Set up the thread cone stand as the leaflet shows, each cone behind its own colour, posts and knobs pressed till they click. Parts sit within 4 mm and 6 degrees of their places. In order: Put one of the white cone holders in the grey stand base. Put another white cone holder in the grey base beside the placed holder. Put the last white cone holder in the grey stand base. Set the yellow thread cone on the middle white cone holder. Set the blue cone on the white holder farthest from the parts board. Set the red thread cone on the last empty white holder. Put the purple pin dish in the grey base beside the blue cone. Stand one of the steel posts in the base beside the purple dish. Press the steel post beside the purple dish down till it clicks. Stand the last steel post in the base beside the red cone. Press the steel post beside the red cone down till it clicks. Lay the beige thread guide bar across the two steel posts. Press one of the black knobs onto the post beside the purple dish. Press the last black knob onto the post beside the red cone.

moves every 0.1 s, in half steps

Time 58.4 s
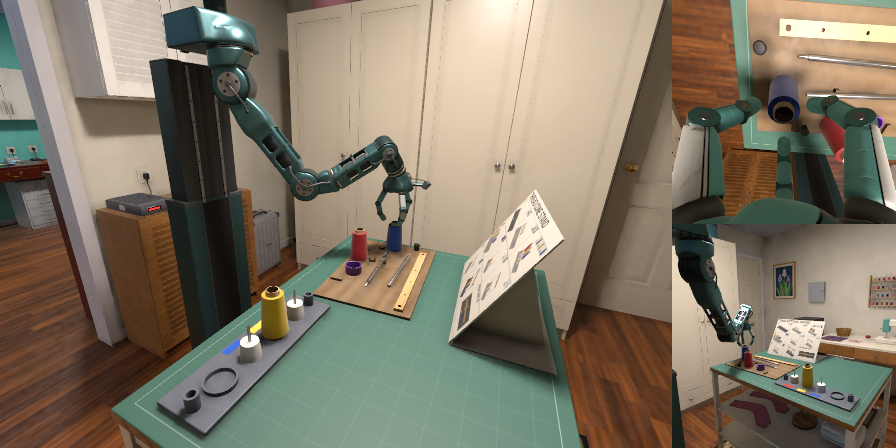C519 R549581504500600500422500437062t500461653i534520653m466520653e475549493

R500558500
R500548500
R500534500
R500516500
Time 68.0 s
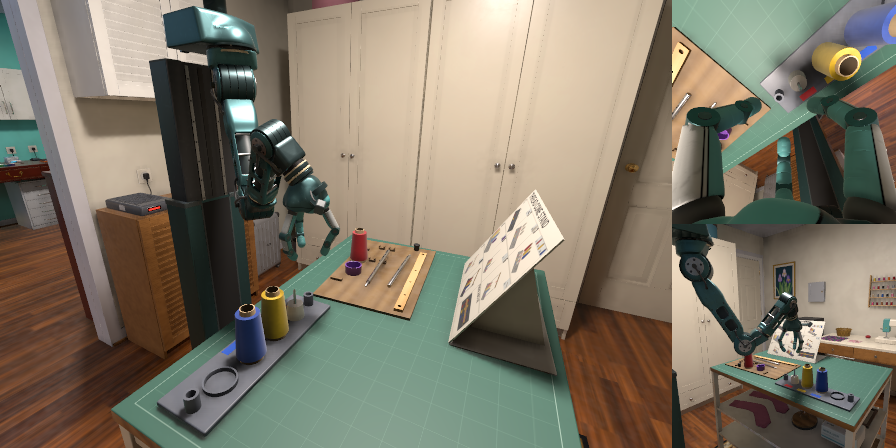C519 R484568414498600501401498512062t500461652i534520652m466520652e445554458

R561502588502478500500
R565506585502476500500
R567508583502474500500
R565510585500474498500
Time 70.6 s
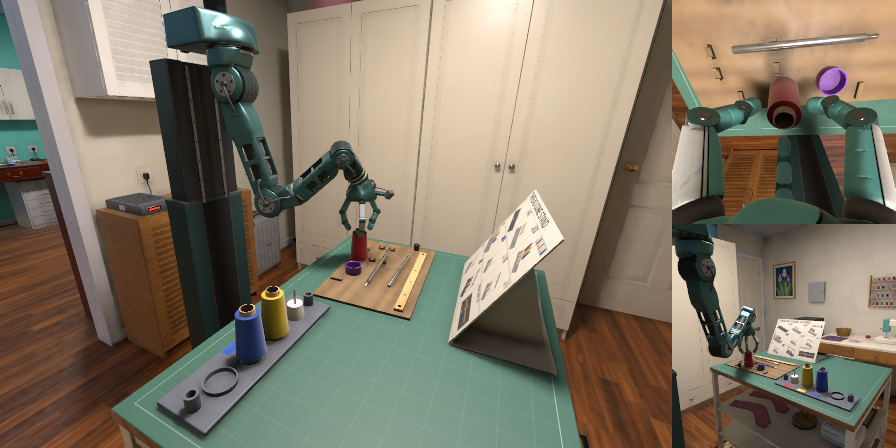C519 R518583485500600500414500449062t500461652i534520652m466520652e448561488

R500548500
R500532500
R500518500
hold
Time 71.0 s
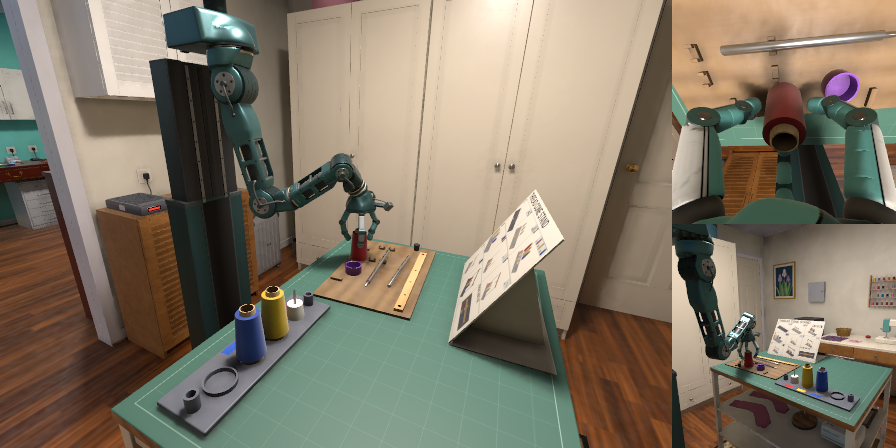C519 R518591485500600500414500449062t500461652i534520652m466520652e445562489

hold
Rt500502500i498499500m502499500
Rt500508500i493496500m507496500
Rt500511500i490494500m510494500
Rt500511500i490494500m510494500
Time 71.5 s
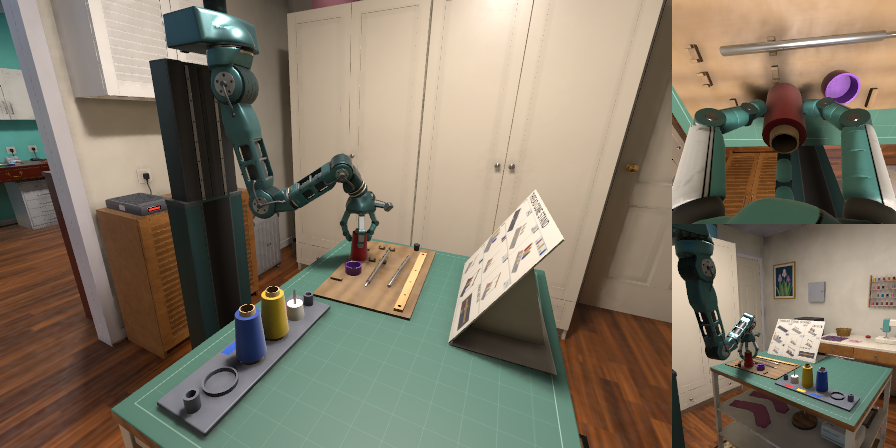C519 R518591485500600500414500449047t500469652i528516653m472516653e445562489

Rt500503499i495497499m505497499
Rt500507497i490494496m510494496
Rt500511495i484491493m516491493
Rt500512496m516491493
Ri485491493
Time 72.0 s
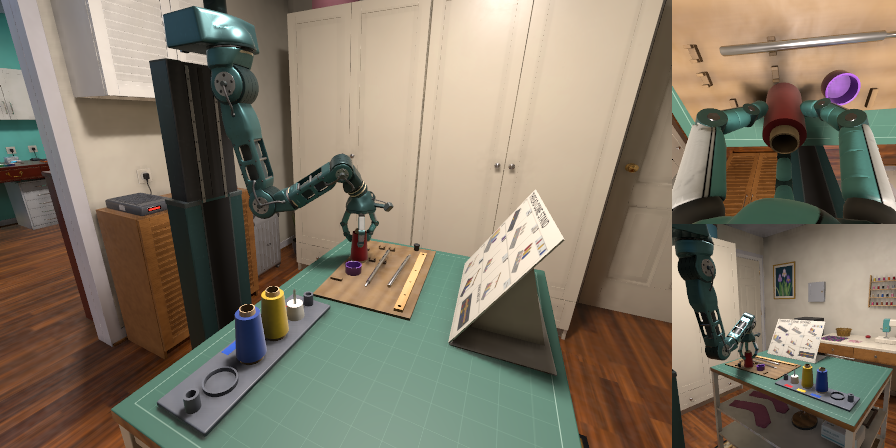C519 R518591485500600500414500449044t500470652i526515652m474515652e445562489

Rt500511496
hold
hold
R500490500
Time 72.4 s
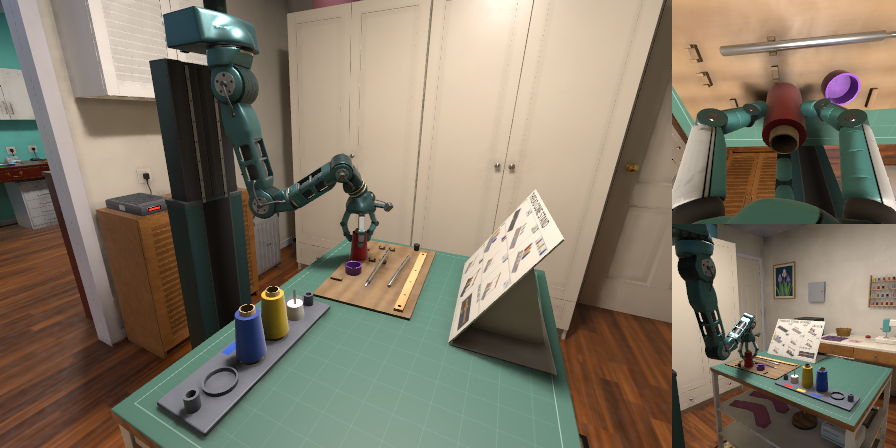C519 R518591485500600500414500449044t500470652i526515652m474515652e445562489

R500482498
R498470492500502500500
R497462484500506500500
R491456464500514500500
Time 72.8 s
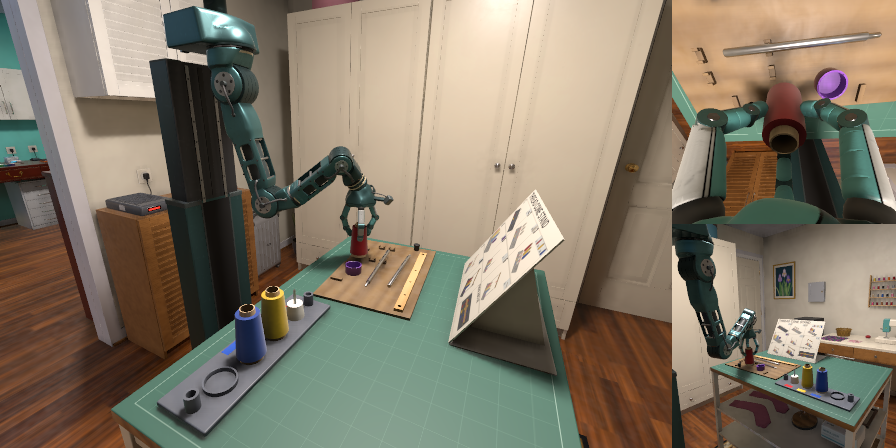C519 R517585483500600500413500451044t500470652i526515652m474515652e447561488

R484458443500522500500
R475464425500528500500
R465470415498532500500
R458472410498536500500
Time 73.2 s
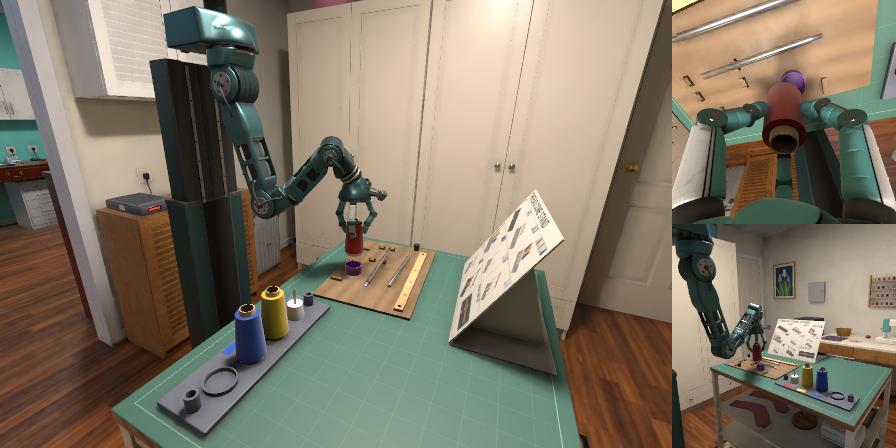C519 R511577466501600500404501471044t500470652i526515652m474515652e448561484

R454472410498538500500
R451474412498538500500
R451478412498536500500
R451480412498536500500
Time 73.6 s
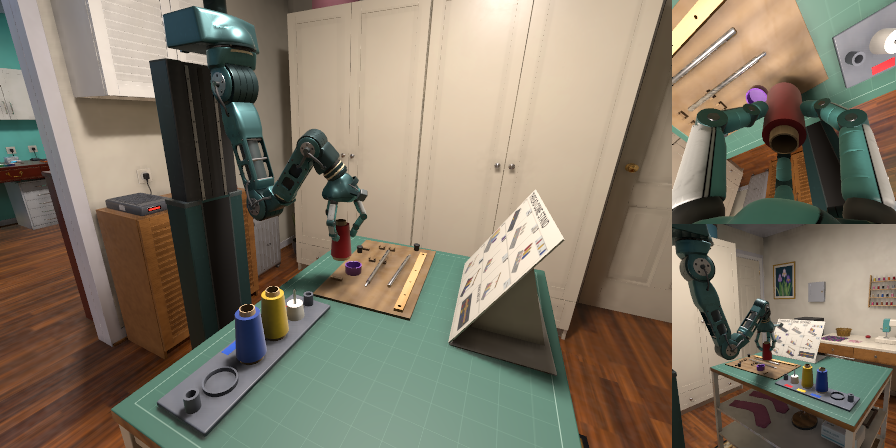C519 R501572448501600499400501498044t500470652i526515652m474515652e446560479

R449482412498536500500
R449484412498536500500
R447486414498536500500
R449486416498538500500
